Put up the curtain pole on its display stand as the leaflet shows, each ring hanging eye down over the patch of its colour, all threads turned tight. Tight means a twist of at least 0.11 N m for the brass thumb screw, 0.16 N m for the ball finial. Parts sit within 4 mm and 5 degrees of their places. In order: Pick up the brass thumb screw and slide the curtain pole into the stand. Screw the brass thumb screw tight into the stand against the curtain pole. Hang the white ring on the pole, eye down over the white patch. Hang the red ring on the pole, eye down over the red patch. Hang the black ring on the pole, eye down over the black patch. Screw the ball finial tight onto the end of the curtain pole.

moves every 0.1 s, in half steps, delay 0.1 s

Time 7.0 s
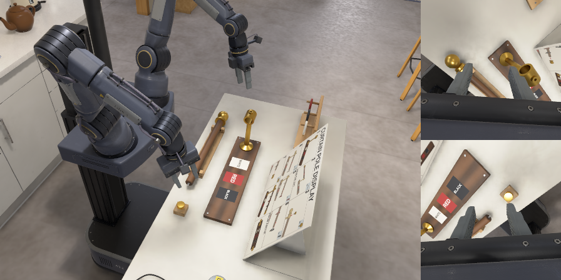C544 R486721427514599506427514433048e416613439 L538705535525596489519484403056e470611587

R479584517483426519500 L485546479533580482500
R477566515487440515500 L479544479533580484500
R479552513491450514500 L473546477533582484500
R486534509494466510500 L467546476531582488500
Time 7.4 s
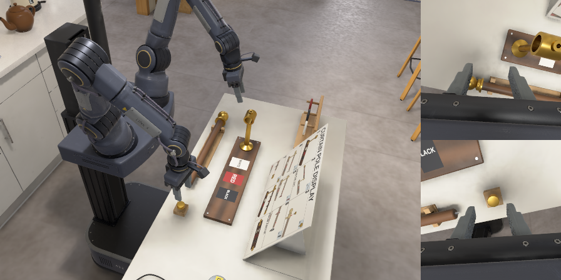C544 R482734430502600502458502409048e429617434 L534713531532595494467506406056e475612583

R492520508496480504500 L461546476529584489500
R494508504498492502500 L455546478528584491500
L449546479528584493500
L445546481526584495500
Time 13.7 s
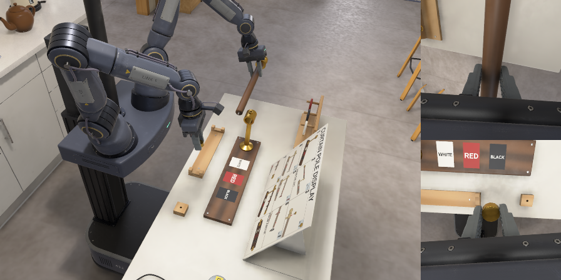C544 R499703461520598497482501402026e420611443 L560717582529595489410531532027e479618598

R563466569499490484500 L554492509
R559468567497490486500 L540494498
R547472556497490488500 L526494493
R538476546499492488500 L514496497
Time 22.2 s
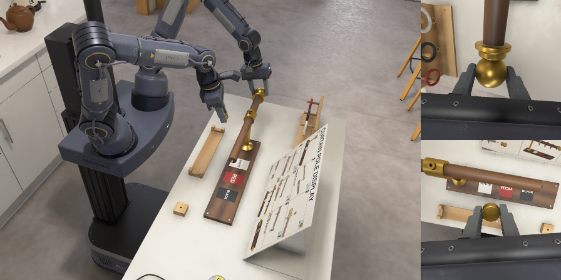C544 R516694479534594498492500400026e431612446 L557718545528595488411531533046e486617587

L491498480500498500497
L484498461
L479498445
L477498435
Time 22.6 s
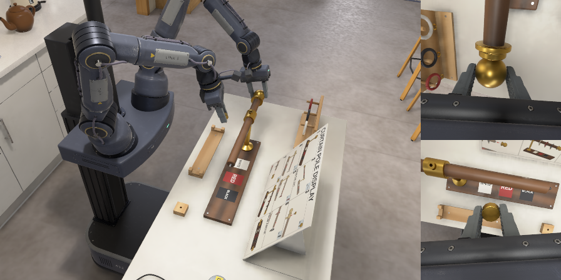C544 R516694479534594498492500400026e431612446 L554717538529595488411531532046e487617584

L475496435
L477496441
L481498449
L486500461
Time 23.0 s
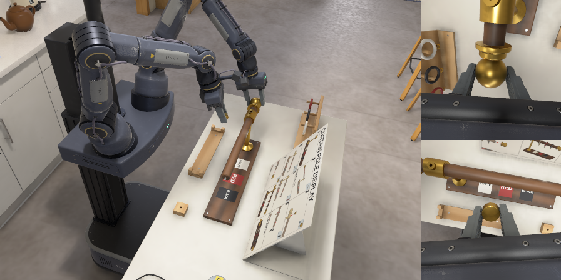C544 R516694479534594498492500400026e431612446 L550717524529595488411531532046e488617578

L489498471
L493498484
L495500490
hold
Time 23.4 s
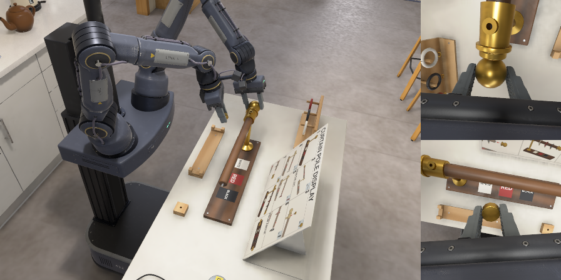C544 R516694479534594498492500400026e431612446 L549717522529595488410531532046e489617576

L496500494500502500520
hold
hold
hold
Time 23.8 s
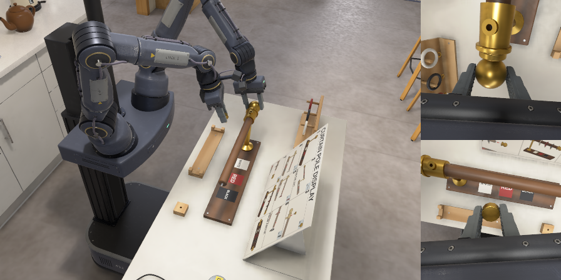C544 R516694479534594498492501400026e431612446 L549717521529595488411531533066e489617576

hold
hold
hold
hold
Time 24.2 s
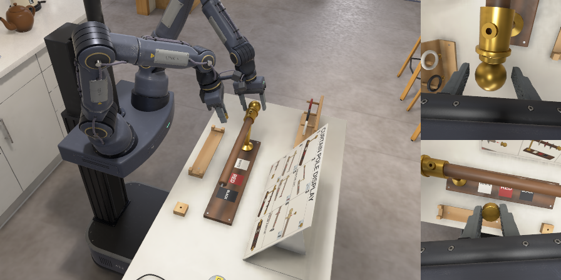C544 R516694479534594498492501400026e431612446 L549717521529595488411531533066e489617576

R500498502498490502500 L496492506
R500496504498478504500 L496482510
R500496508498456508500e517510481 L499470522
R501494512495436512500 L504460536
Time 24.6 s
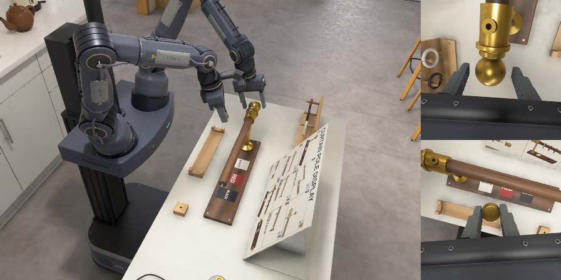C544 R517694480531595502509499400026e432613445 L548714523529595488411531533066e486616578

R503492514493420516500 L515454557
R503492516491410516500 L528456574498498500500
R507492516489402515500 L540462582498494500500
R509494518487402513500 L546472578496488502504
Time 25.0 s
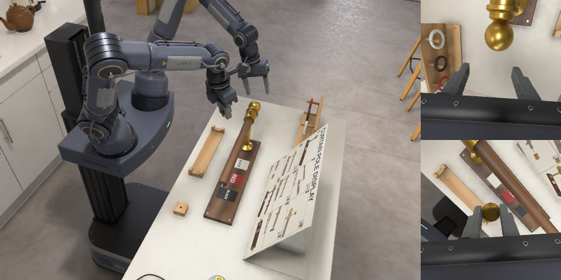C544 R518692483513599511574498432026e441617441 L556704539529595488410531530066e481614586

R511496519483402511500 L547484564492476504500
R515496519484402507500 L544496546488462503500
R517498519484402503500 L539504530486452505500
R519500519486404501500 L535508520484446505500
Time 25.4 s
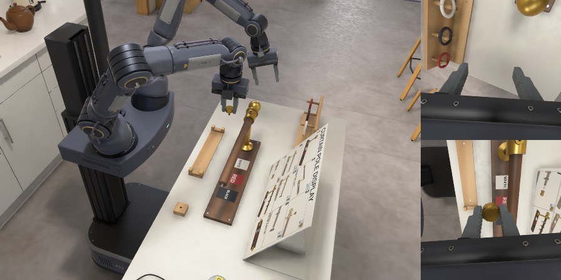C544 R522692487502600506599499490026e455623441 L564704548529595487405529504070e483616587

R523500523488404501500 L535510516484444505500
R527502527492400500500e555538513 L535512516482442505500
R529504529496402500500 L535512516482442505500
R529506529500402500500 L535512514482442505500
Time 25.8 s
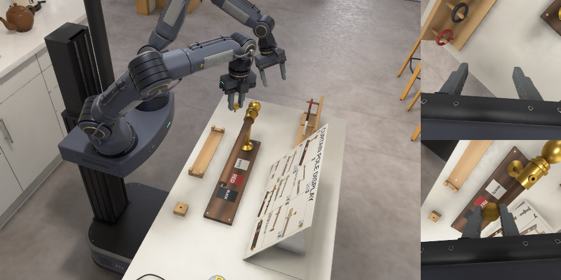C544 R529693493499600499576501565026e466631444 L573707552530595487413522456070e488618585

R530506532500402498500 L535510512482444505500
R532508534502400498500 L535512516482442505500
R534510536500400500500 L535512516482442505500
R534512536500404500500 L533510514482444505500
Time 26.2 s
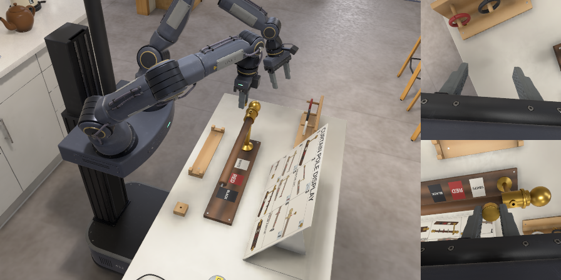C544 R535695499499600500522500598026e476638449 L580710554531594487435511425070e494621582

R530510534500410500500 L529510513484448505500
R525508529502424498500 L525508511488456503500
R519506521502444498500 L518504507490468501500
R511502511500466498500e517520513 L510502504494480502500
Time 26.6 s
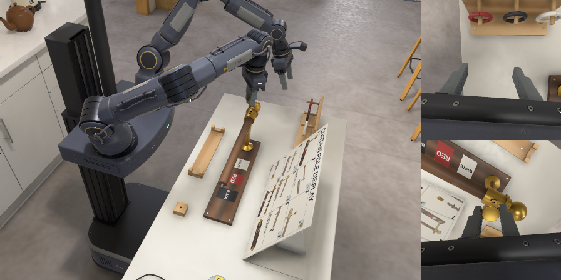C544 R542697506500600500464500593026e482644455 L587712557532594488464500407070e498623580

R502500504500484500500
hold
hold
hold
hold
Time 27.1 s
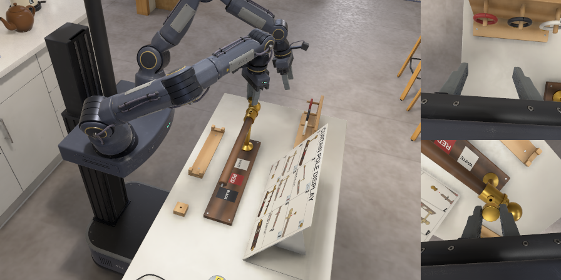C544 R542697506500600500460500592026e483646455 L587712557532594488466500406070e498624579

hold
L498498498
hold
hold
L496498498
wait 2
R498502498
R498508500
R500516500
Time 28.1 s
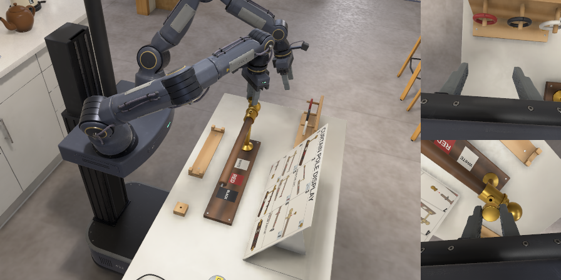C544 R542698507500600500460500592026e483646455 L587712557532594488466500406070e498624579

R500522498500500498500
R498522498
R498518498
R498514500
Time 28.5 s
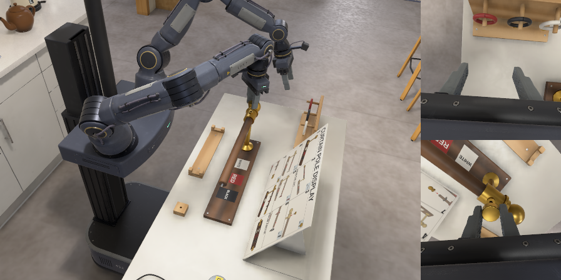C544 R543703507500600500460500592026e484647454 L587712557532594488466500406070e498624579

R498512500
R496512498
R496512498
R498508498
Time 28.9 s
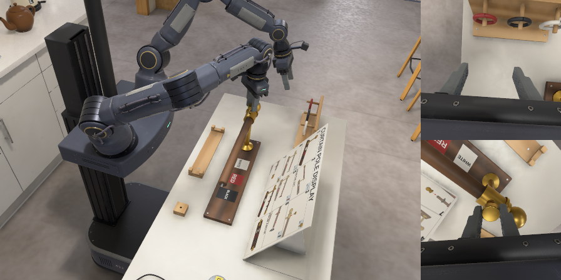C544 R543705507500600500460500592026e484648454 L587712557532594488466500406070e498624579

R498504500
hold
hold
R498500500500522500500
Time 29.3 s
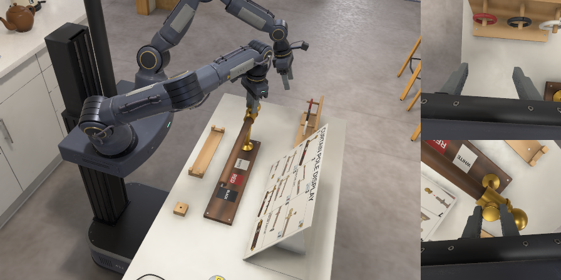C544 R543706507500600500460500592026e484648454 L587712557532594488466500406070e498624579

R498500500500550500500
R498500500500580500500
R498500498500602500500
R498500498500612498500e494488506
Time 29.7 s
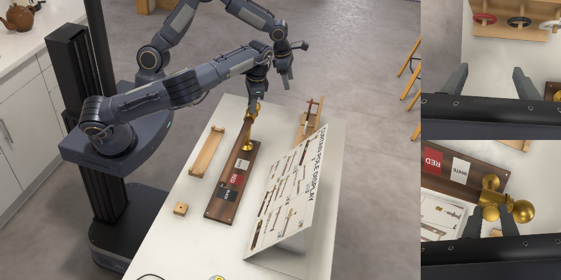C544 R543706506500600500523500597026e483646455 L587712557532594488466500406070e499624579

R498500498500614498500
R498500498500612500500
R498500498500612500500
R498500500500614500500
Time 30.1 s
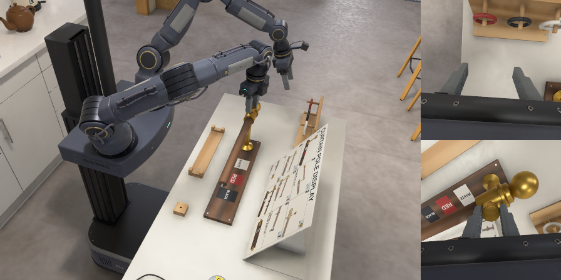C544 R543706506500600500587500549026e481642457 L587712557532594488466500406070e499624579

R498500500500614500500
R498500500500614498500e494488510
R498500500500612498500
R498500500500612500500
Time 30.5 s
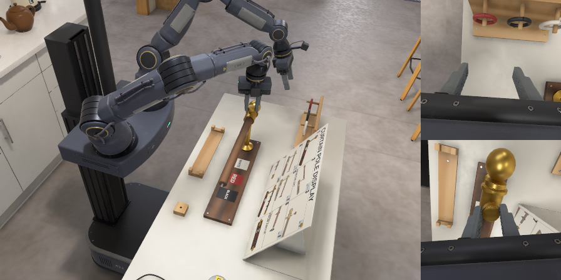C544 R543706506500600500597500478026e480639460 L587712557532594488466500406070e499624579

R498500500500614500500
R498500500500616498500
R498500500500616498500
R498500500500614500500
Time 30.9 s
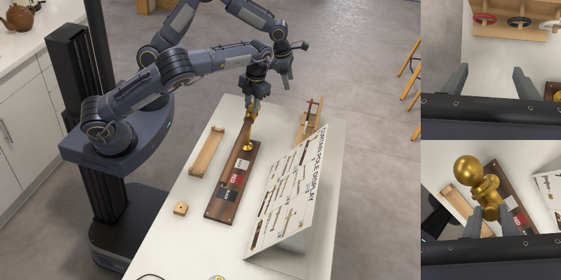C544 R542706506500600500549500413026e477635464 L587712557532594488466500406070e499624579

R498500500500614500500
R498500500500614498500e493490516
R498500500500612498500
R498500500500614500500
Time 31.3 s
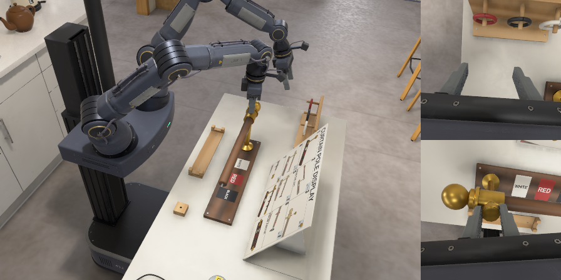C544 R542706506500600500469500405026e475633468 L587712557532594488466500406070e499624579

R498500500500614500500
R498500500500614498500
R498500500500614498500
R498500500500614500500
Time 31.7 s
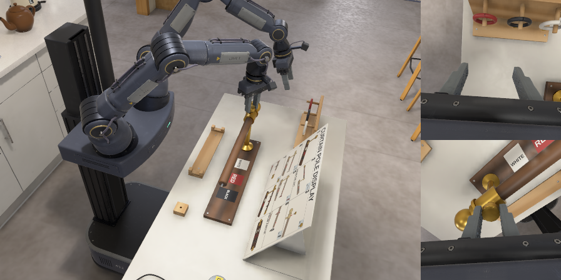C544 R542706507500600500408500461026e473630474 L587712557532594488466500406070e499624579

R498500500500612500500
R498502500500614498500
R498502500500610498500e495498518
R498500500500592500500
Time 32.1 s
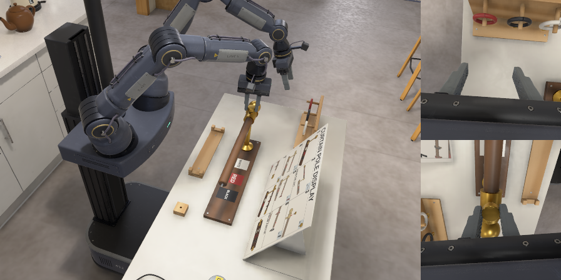C544 R543706507500600500413500549026e471629479 L587712557532594488466500406070e499624579

R498502500500564500513
R498502500500534498500
hold
R498500498500502500500
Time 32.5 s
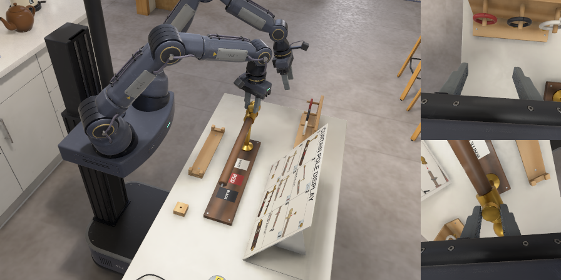C544 R543707507500600500425500566039e471629480 L587712557532594488466500406070e499624579

R496498498500496500500
R496498498500476500500
R496498498500448500500
R498498498500418500500
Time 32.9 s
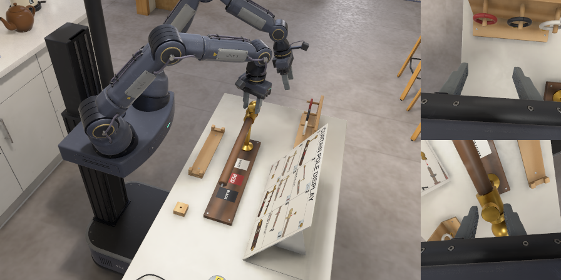C544 R543707507500600500414500552039e471629479 L587712557532594488466500406070e498624579

R498498498500394500500
R496498500500384500500
R496498500500382500500
R496498498500382500500
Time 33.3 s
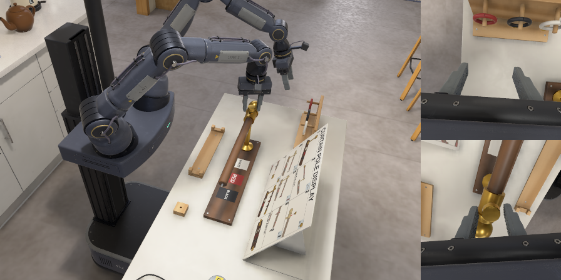C544 R543707507500600500404500473039e473630474 L587712557532594488466500406070e498624579

R496500498500382500500
R496500498500382500500
R498498498500384500500e515516471
R498498498500382500500
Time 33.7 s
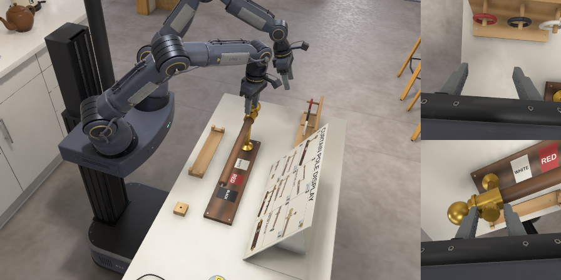C544 R543707507500600500468500405039e475632469 L587712557532594488466500406070e498624579

R498498498500380500500
R496500498500380500500
R496498500500384500500
R498498498500382500500
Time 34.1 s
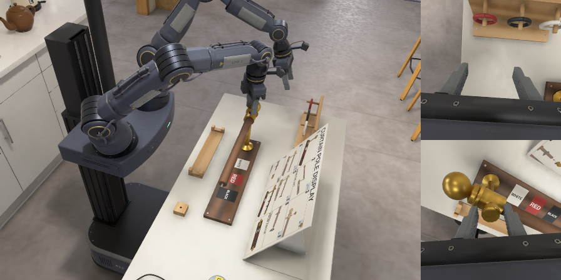C544 R542707507500600500553500415039e477635464 L587712557532594488466500406070e499624579

R498498498500380500500
R498500498500382500500
R496500500500382500500e515522481
R498498498500384500500
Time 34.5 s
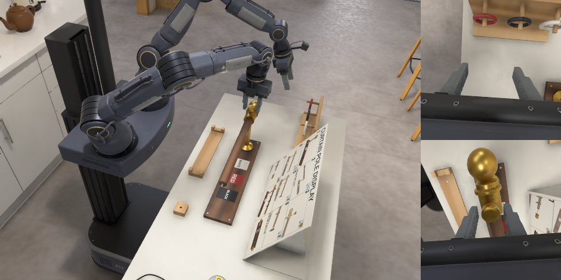C544 R543707506500600500597500475039e479639460 L587712557532594488466500406070e499623579

R498498498500382498500
R498498500500380498500
R496498500500386500500
R498500500500404500500
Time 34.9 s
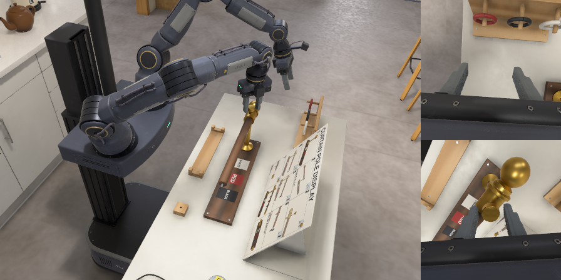C544 R543707506500600500581500558039e481642457 L587712557532594488466500406070e499623579

R498500498500434500500e508518492
R496498498500464500500
hold
R496498500500498498500
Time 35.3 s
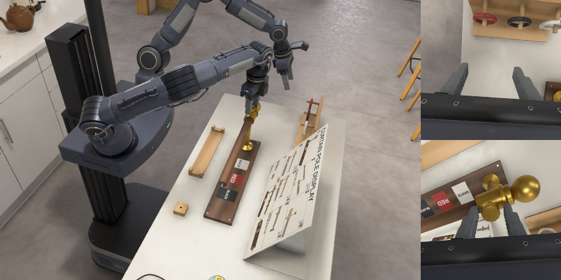C544 R543707506500600500560500580039e482644456 L587712557532594488466500406070e498624579

hold
hold
R498498500500502500461
hold
R498498498500500500500
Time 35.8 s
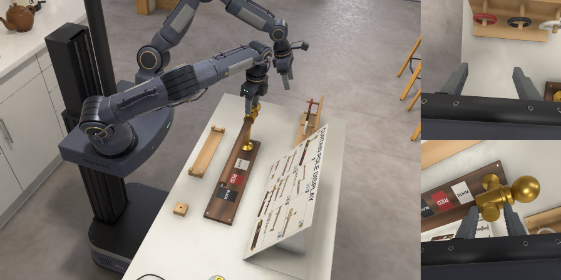C544 R543707507500600500560500580039e482644456 L587712557532594488466500406070e498624579

hold
hold
hold
R496500500500504500500
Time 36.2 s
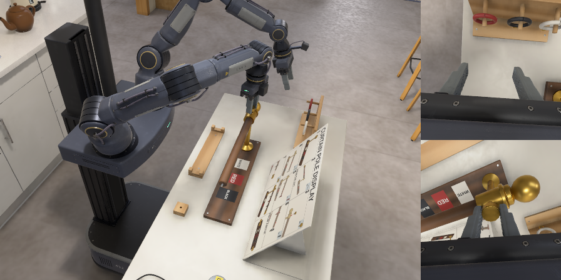C544 R543707506500600500560500580026e482644456 L587712557532594488466500406070e498624579

R496500500500524500500
R496500500500550500500
R496500500500582500500
R496500500500606500500
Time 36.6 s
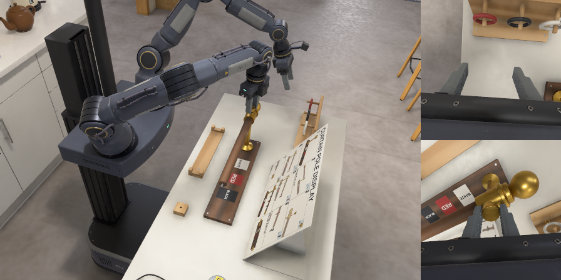C544 R543707506500600500578500562026e481642457 L587712557532594488466500406070e498624579

R496500500500614500500e495488512
R498500500500618500500
R498500500500618500500
R498500500500620498500
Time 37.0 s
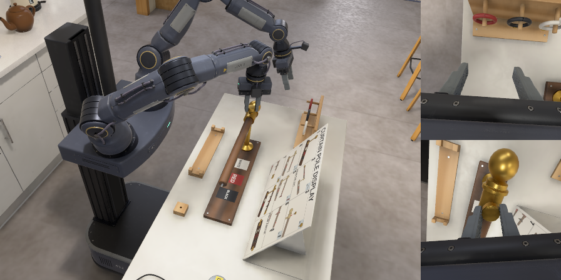C544 R542707506500600500596500473026e479639461 L587712557532594488466500406070e499624579

R498500500500620498500
R498500500500618500500
R498500500500620500500e493490516
R498500500500618498500
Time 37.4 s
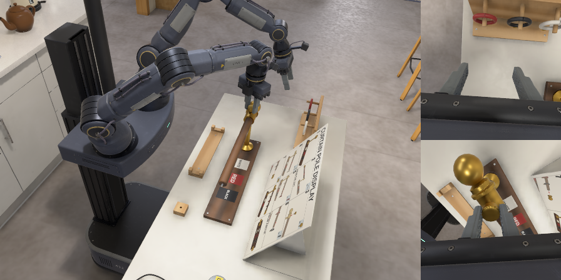C544 R542707506500600500550500413026e477635465 L587712557532594488466500406070e499624579

R500500500500618498500
R500500500500618498500
R500500500500618498500
R500500500500618498500
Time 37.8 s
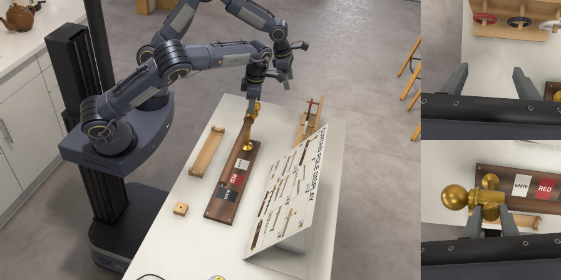C544 R542707507500600500466500406026e475632469 L587712557532594488466500406070e499624579

R500500498500620498500
R500500498500620498500e493494520
R498500498500616500500
R498500498500618500500
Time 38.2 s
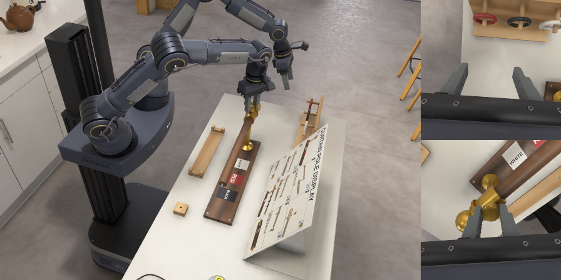C544 R542707507500600500406500465026e473630474 L587712557532594488466500406070e499624579

R498500498500620498500
R498500498500616498500
R498500498500594500500
R498500498500570500513
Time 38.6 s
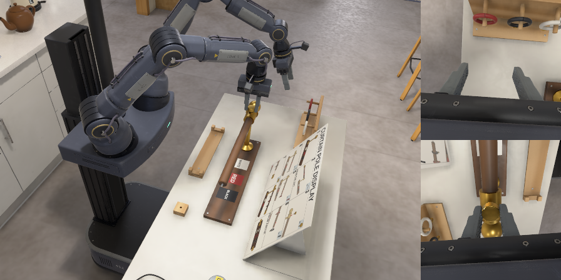C544 R543707507500600500412500547026e471629480 L587712557532594488466500406070e499624579

R498500498500536498500
hold
R496498498500502500500
R496498500500496500500
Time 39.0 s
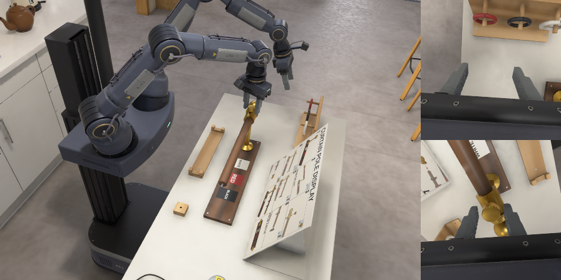C544 R543707507501600500425500566039e471628481 L587712557532594488466500406070e499624579

R496498500500476500500
R496498500500450500500
R498498498500418500500
R498498498500394500500e513510471
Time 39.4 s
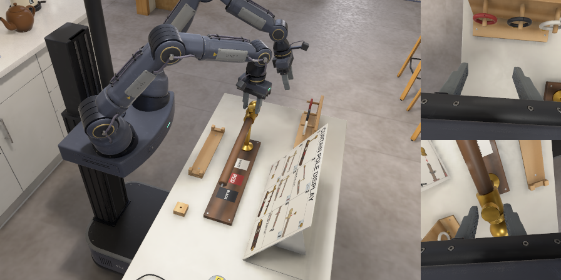C544 R543707507500600500407500537039e471629479 L587712557532594488466500406070e499624579

R496498498500384500500
R496498498500384500500
R496498500500382500500
R498500498500380500500
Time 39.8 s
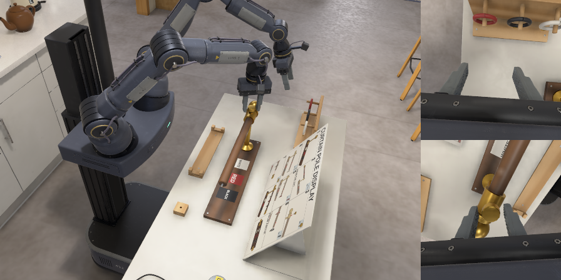C544 R543707506500600500407500463039e474631473 L587712557532594488466500406070e499624579

R498500498500382500500
R496498498500380500500
R496498498500382500500e513516473
R496500498500380500500
